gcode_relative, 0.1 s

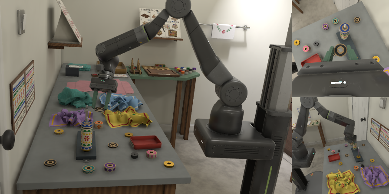R 626 28 183, 10 54 -84, 98 -20 -1, 43. Base. Camera 530 1231 592, -8 -96 -28, -100 6 8

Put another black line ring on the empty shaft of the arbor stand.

G91 G1 X14.7 Y-14.6 Z5.9 A0.0 B0.0 C-0.3 S32.6
